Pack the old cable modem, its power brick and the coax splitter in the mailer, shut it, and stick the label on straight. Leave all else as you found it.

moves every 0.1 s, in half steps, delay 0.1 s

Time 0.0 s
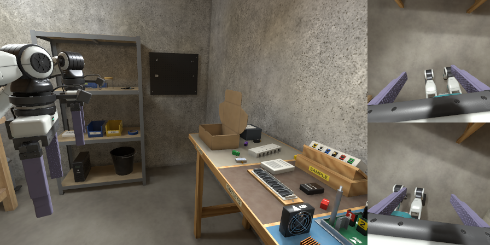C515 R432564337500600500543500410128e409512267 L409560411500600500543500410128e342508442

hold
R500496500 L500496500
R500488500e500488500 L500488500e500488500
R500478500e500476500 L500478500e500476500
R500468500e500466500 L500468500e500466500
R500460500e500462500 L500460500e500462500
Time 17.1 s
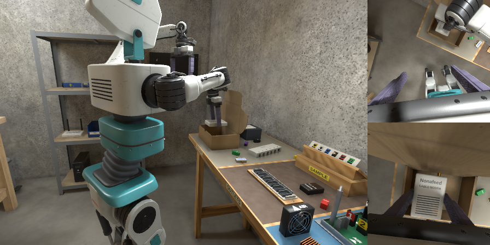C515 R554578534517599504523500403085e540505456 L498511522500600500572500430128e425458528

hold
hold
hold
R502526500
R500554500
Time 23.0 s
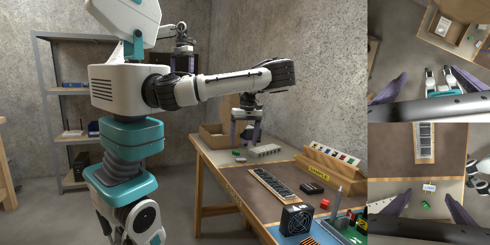C515 R574584459500600500400500494098e568502386 L498511522500600500572500430128e425458528

R498574500
R498570500e504516516
R500560500e503514514
R500544500
R500524500
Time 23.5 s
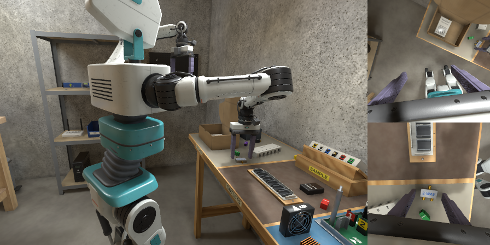C515 R574603459499600500400499494077e569508390 L498511522500600500572500430128e425458528

R500508500
hold
hold
R500500500500500500466
hold
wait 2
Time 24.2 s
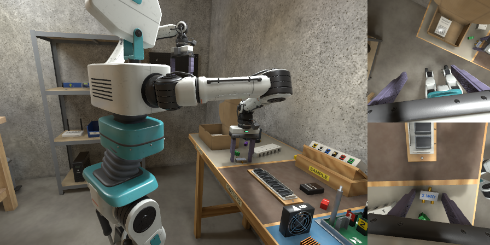C515 R574605459500600500400500494066e569508390 L498511522500600500572500430128e425458528

hold
hold
R500494500
R500472500500500500492
R497446505500498500500
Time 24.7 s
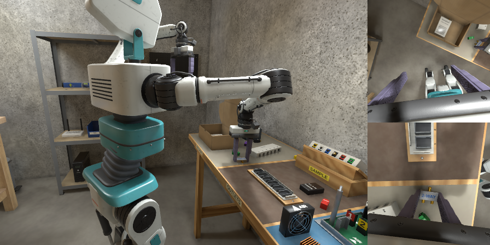C515 R574602459500600500400500494049e569507389 L498511522500600500572500430128e425458528

R486434520500488500500
R474434539500476498500
R467440553500468498500
R464448558498464500500
R464456556500464502500e494476553
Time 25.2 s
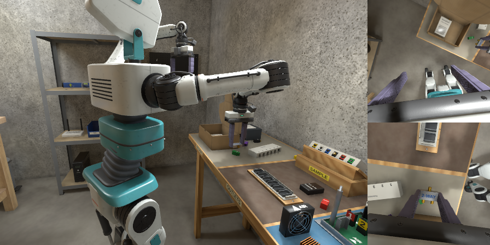C515 R567585470500600500404500471049e569501397 L498511522500600500572500430128e425458528

R465464553500464502500
R471470550500464500500
R476478547500464500500
R477482542502464500500
R479486540502464500500
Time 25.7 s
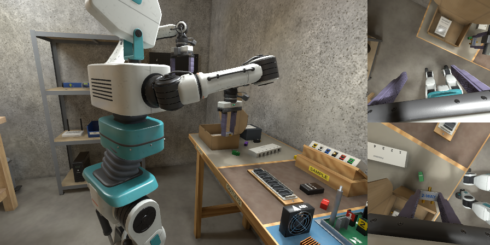C515 R559577484500600500420500440049e566497410 L498511522500600500572500430128e425458528

R481490540500464500500
R482494539500464500500
R484494539502464500500
R484496537500464500500
R484498537500464500500
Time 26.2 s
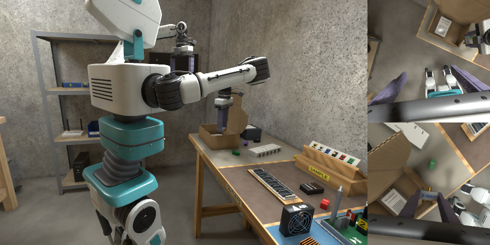C515 R554575494500600500446500416049e564498421 L498511522500600500572500430128e425458528

R484500537502464500500
R484502539502466500500
R483504543500466500500
R486512546500474500500
R490520544500484500500e478508544
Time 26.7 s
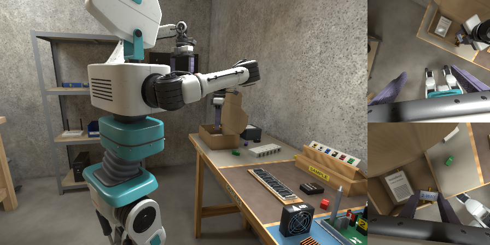C515 R550577506500600500475500403049e559501432 L498511522500600500572500430128e425458528

R494514528
R498502509502498500500
hold
hold
R500528502
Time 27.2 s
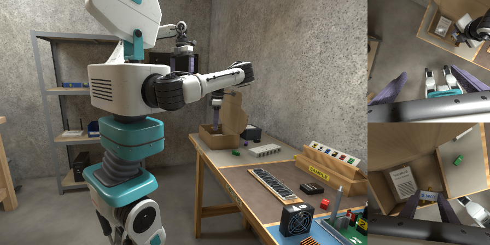C515 R549578509500600500479500402049e558501435 L498511522500600500572500430128e425458528

R500556502
R500570500
R500572500
R500566498
R500556498
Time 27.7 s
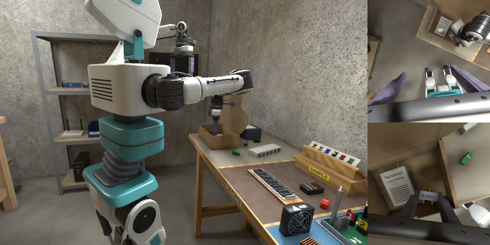C515 R549596509500600500478500402049e558510437 L498511522500600500572500430128e425458528

R500544500
R500532502
R500516500
hold
hold
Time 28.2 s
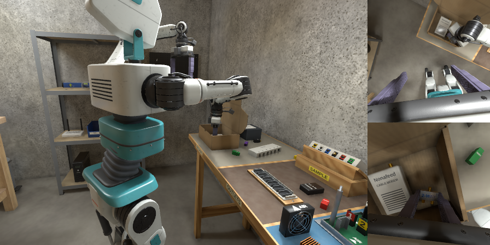C515 R549604509500600500478500402049e557514438 L498511522500600500572500430128e425458528

hold
R500500500500500500510
hold
hold
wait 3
R500484500
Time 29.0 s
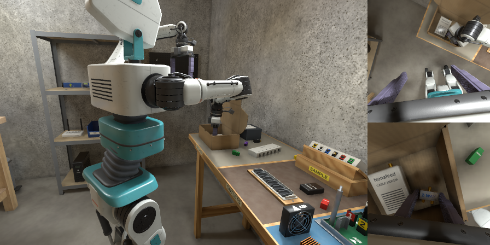C515 R549604509500600500478500402059e557514438 L498511522500600500572500430128e425458528

R500458500
R500432500
R500412500
R499406494498494500500
R494414485498484500500
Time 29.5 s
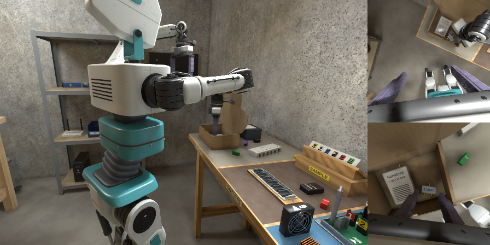C515 R549584509500600500480500402059e558505435 L498511522500600500572500430128e425458528

R492434475500474500500e507460476
R491456469500468500500
R490470465500466500500
R490474465498466500500
R490474465498464500500
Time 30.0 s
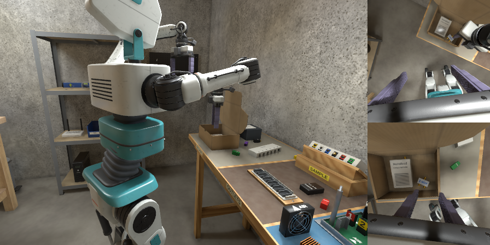C515 R546572501500600500510500400059e561497427 L498511522500600500572500430128e425458528

R490474467500464500500
R490474465500466500500
R490474465498466500500
R490472467498464500500
R490472467498464500500
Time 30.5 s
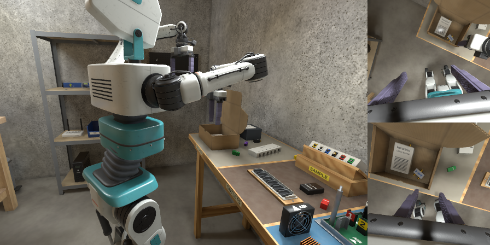C515 R543564491500600500543500410059e563495419 L498511522500600500572500430128e425458528

R490474465500466500500
R490474465500466500500
R489476470498468500500
R490478474498472500500e501488479
R493486481500480500500
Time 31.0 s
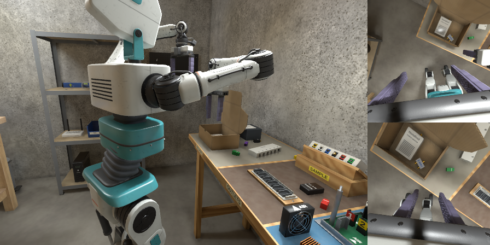C515 R541557482500600500569500428059e565492411 L498511522500600500572500430128e425458528

hold
R500500498498498500500
hold
hold
R500500500 B502500496
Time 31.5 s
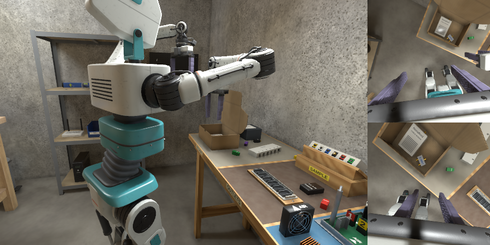C515 R540556481500600500572500431059e565492410 L498511522500600500572500430128e425458528

B510500484
B520499468
R506502501 L507502503 B530499454
B538498443
L504502499 B543498436
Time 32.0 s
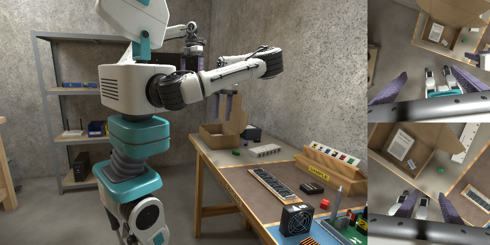C515 R556556475500600500562500421059e570492402 L520511522500600500562500421128e448458538

B543497434
B541497436
B537498443
L498498499 B529499455
B520499469
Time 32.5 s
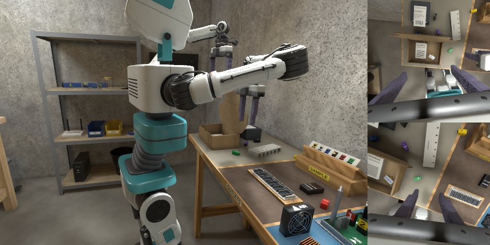C515 R581556462500600500542500409059e578492387 L556511515500600500542500409128e489458546

B509500485
R496498501 L494498501
hold
hold
hold
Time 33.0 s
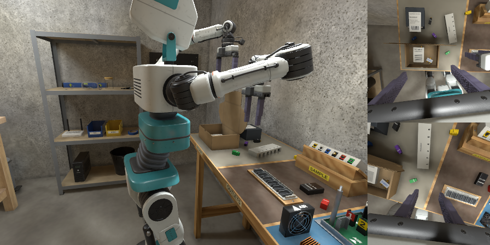C515 R582556460500600500540500408059e578492385 L559511514500600500540500408128e493458547

hold
hold
R516512474501502498509 L494512526487496499460
R534524445501506496500 L490524552477492497460
R545532430501506496500 L489530566469490497460
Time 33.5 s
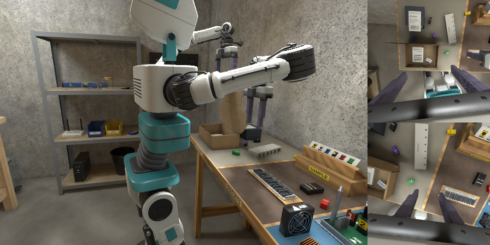C515 R586559454502600500538500408068e577494379 L558513519501600491543491410113e490462555

R550536423503506493500 L488530573465488498472
R551538418503508493500 L485532575465488498500e453556571
R550536416501508494500e471522431 L485530575467488498500e453554560
R553536418503508493500 L487530575467488498500e459558553
R553536418502508491500 L487530577465488498500e463560546
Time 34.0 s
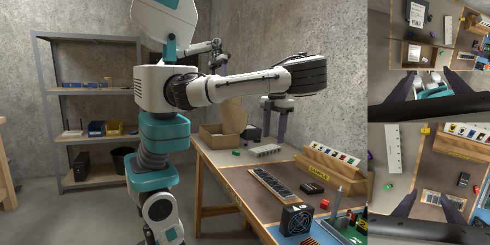C515 R600569431508600503532500405068e570502359 L554522540507591459552461423085e477478574

R551536418500508492500 L487530577465488498500e470558538
R551536418501508494500 L487528577467488498500e479554532
R553536418503508493500 L487528577467488498500e483550525
R551536420503508493500 L487528575467488498500e494546520
R545532428501506494500 L489524568471490499500e503540512
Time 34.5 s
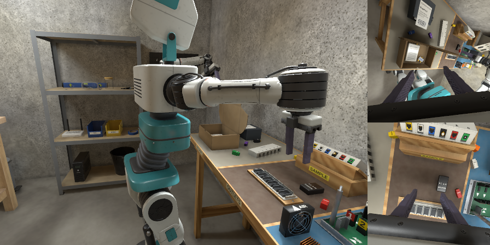C515 R614579409514599504524501403068e561509345 L551530561515572432558438447085e471493582

R536526442501504494500 L492518555475492500500e512530506
R521514466 L497510530485496499500
R507504488500502498500 L500504508
hold
hold
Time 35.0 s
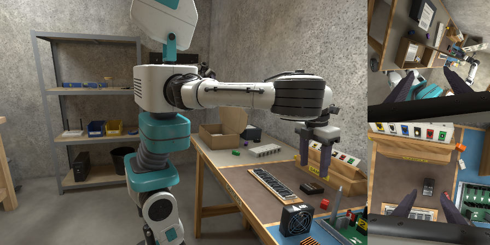C515 R619583400517598504522500402068e558511342 L550532569518563424559432457085e473497583

L500500500
hold
R500498502
hold
R499500502
hold
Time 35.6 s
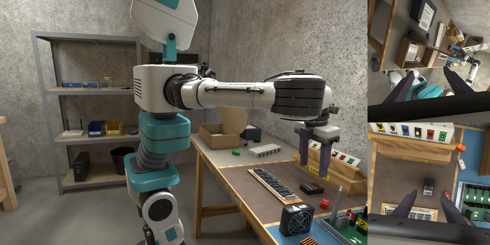C515 R619583401517598504522500402068e558511342 L550532569518563424559432457085e473497583

R500500500
hold
R504516501
R509548502
R511568504
R513572503
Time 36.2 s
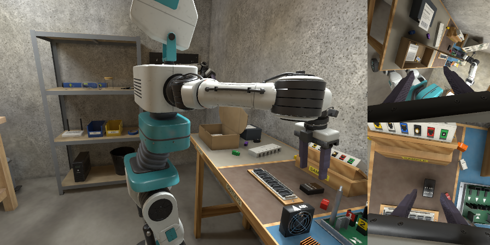C515 R620590401517598504522500403068e560512344 L550532569518563424559432457085e473497583

R511566502
R509552502
R506534501
hold
hold
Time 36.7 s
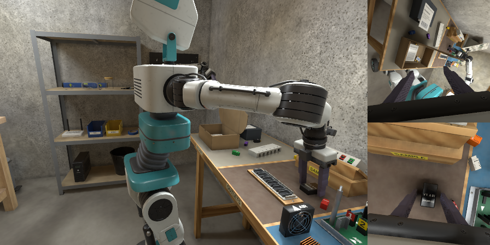C515 R623604402517598504522500402068e563515346 L550532569518563424559432457085e473497583

hold
hold
R500500500500500500466
hold
hold
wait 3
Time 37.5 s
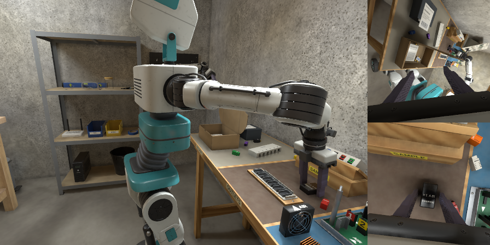C515 R623603402517598504522500402042e562515346 L550532569518563424559432457085e473497583

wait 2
R500496500500500500491
R499474502
R496450507
R480444527
R462452550e506478509
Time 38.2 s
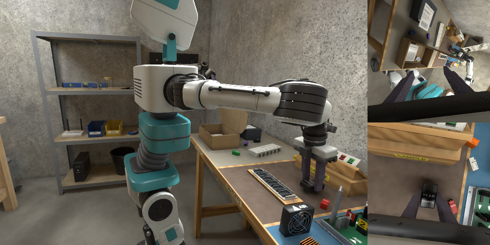C515 R622596403517598504522500402041e562513345 L550532569518563424559432457085e473497583

R450464567e517482521
R442474577e523490527
R439480580e526490533
R439480582e530488542
R441478582e531484546
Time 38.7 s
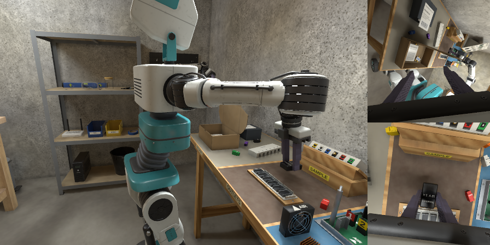C515 R607588423518598504522500402041e568509353 L550532569518563424559432457085e473497583

R441480582e534484556
R441480582e533480562
R442480584
R444480583
R444480583
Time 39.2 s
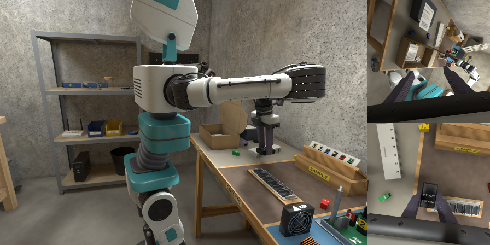C515 R591582446518598504522500402041e577504372 L550532569518563424559432457085e473497583

R444482585
R446482587
R448482586
R449482588e504482596
R451486590e497482599
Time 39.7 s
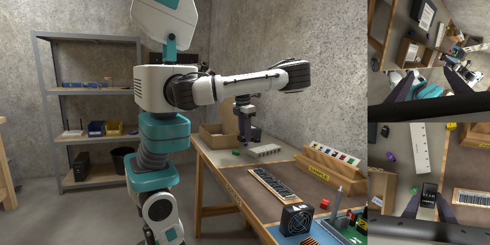C515 R576577470517598503522500402041e582500398 L550532569518563424559432457085e473497583

R456486591
R462488593
R469494596
R482502599
R496508597502498500500
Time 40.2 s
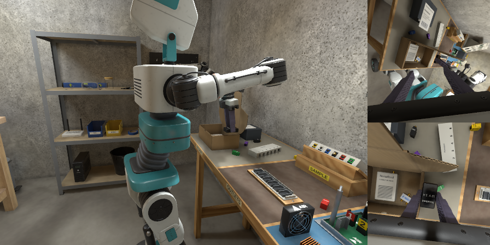C515 R565575496517599503522499402041e577499426 L550532569518563424559432457085e473497583

R508512586
R512512569502498500500
R509508537
R507504511
hold
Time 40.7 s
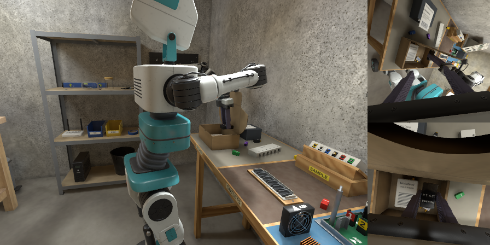C515 R566577514517599504523500403041e571503438 L550532569518563424559432457085e473497583

hold
hold
R500498500
R500514500
R500540500
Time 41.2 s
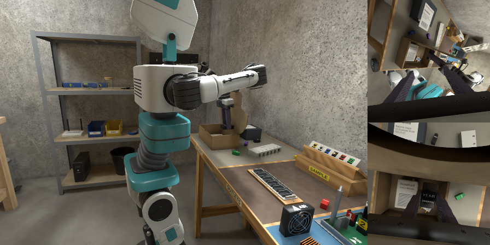C515 R567579514517598504523500403041e571504438 L550532569518563424559432457085e473497583

R500562500
R500572500
R500568500
R500560500
R500550500
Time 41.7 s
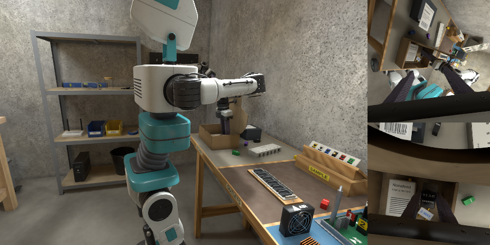C515 R567597514517599504523500403041e571513440 L550532569518563424559432457085e473497583

R500538500
R500524498
hold
R500500500
hold
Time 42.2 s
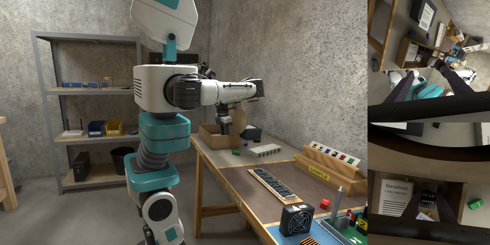C515 R567602514517598504523500403041e571516440 L550532569518563424559432457085e473497583

hold
R500500500500500500513
hold
hold
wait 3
R500484500 L519500493
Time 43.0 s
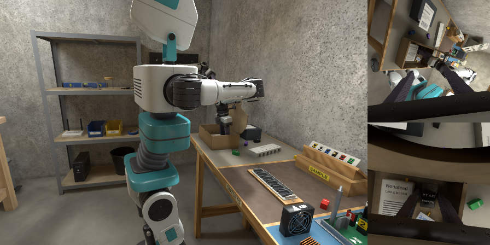C515 R567602514517598504523500403054e571516440 L550532569518563424559432457085e473497583

R500456500 L551500482
R502428500 L572500473
R500406498 L576498472
R498398490505502503500 L557498478
R497400478511506510500 L526500490
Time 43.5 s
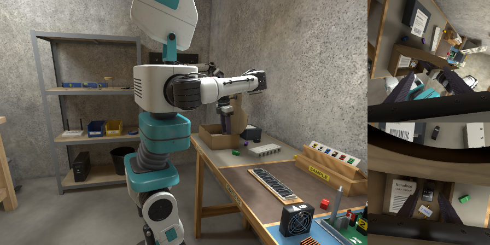C515 R567582513516599506523502403054e573505436 L566532563517563424559432457085e489497578

R500408463518510514500
R497420451523512517500
R498430447527514520500e531484388
R501436452528514522500
R506440457528514522500
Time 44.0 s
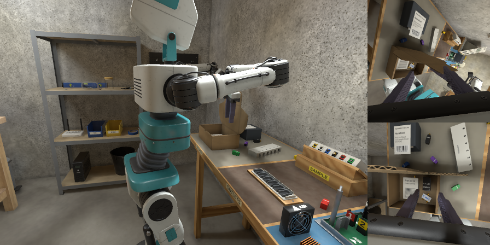C515 R566559500502596527509527404054e581499409 L567532563518563424559432457085e489497578

R510446463526514523500
R513452468526514523500
R516458474527512520500
R522460478527512520500
R525460484528514522500
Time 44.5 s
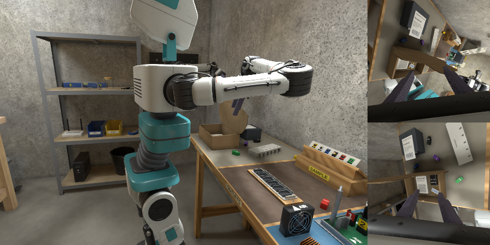C515 R570546492489584553489552415054e581506383 L567532563518563424559432457085e489497578

R529458493528514522500
R535456502527512520500
R541454515525512519500
R542456529522512515500
R534468529515508511500
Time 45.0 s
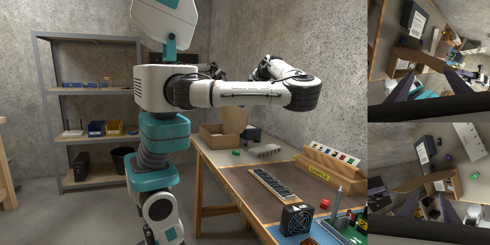C515 R581534494483566573469567433054e579512374 L567532563518563424559432457085e489497578

R516486517
hold
hold
hold
hold
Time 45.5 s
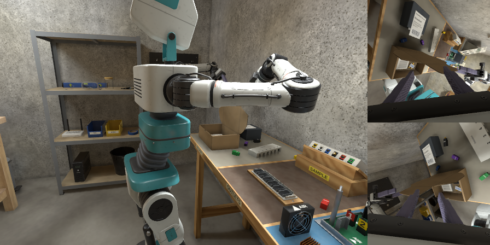C515 R583532496482563575466568435054e580513376 L567532563518563424559432457085e489497578

hold
R500500498
hold
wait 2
R494518520500500502531e503500512 L506516480
R489534542 L509534461e479502507
